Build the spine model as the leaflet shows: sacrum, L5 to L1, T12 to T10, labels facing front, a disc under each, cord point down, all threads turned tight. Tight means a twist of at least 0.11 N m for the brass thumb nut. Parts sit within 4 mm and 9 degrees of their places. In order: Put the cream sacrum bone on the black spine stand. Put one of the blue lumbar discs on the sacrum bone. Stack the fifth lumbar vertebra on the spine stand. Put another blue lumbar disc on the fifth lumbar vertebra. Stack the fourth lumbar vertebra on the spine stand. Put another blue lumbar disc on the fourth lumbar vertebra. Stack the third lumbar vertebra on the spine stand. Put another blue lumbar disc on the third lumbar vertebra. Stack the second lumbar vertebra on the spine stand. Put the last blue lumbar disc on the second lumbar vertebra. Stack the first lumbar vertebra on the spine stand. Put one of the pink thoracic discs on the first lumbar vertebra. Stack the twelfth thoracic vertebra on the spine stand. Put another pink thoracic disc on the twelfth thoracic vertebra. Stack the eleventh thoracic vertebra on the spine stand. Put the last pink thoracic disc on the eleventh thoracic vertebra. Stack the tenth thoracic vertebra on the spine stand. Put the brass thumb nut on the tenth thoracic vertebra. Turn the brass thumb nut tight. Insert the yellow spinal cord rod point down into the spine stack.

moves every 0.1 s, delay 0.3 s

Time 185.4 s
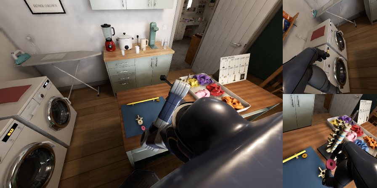C545 R553615366479595521574501568017t517525606i517568608m506545563r490543556l478541551e512627303 L359565263500600500564500423096t515512623i521394624m504394625r487393622l472396602e381563182 E460545

R539473525500516499500
R539473525501515499500
R538473524501515499500
R536474522501515499500
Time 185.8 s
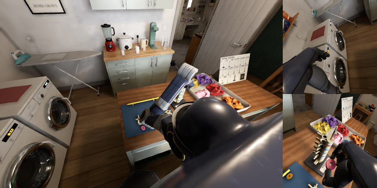C545 R568604375485596525586501550017t517525606i517568608m506545563r490543556l478541551e512616319 L359565263500600500564500423096t515512623i521394624m504394625r487393622l472396602e381563182 E460545

R527480518500512499500
R519487512500507499500
R510494505501503499500t501506498i501493498l500501500
Rt501503499i501496499
